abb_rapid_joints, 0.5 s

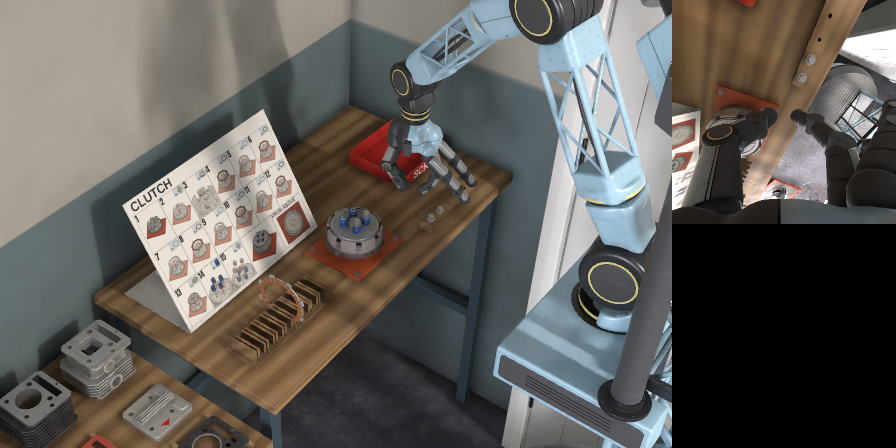R joints -7 21 -19 119 8 43 143, 588 -94 136, -3 -2 -100, -94 -34 3, 17, tips 0 -21 176, 30 124 157, 0 19 178, -30 124 158. Torso joints 487. Base. Camera -359 1367 1486, 48 -60 -65, -78 -63 1
MoveAbsJ [-6.5,20.6,-18.7,119.5,7.8,42.5,142.9], vmax, fine, tool0;
g_MoveTo 16.9;
Set_thumb [0.0,-21.0,175.5];
Set_index [30.3,123.8,157.5];
Set_middle [0.0,19.2,177.8];
Set_ring [-30.3,123.6,157.9];
Set_torso [487.2];
Set_base [0.0,0.0,0.0];

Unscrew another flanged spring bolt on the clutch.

MoveAbsJ [-18.3,22.3,-19.3,116.1,10.8,43.4,167.6], vmax, fine, tool0;
g_MoveTo 17.6;
Set_thumb [0.0,-20.6,175.4];
Set_index [30.3,124.8,156.5];
Set_middle [0.0,19.5,177.7];
Set_ring [-30.3,124.1,157.2];
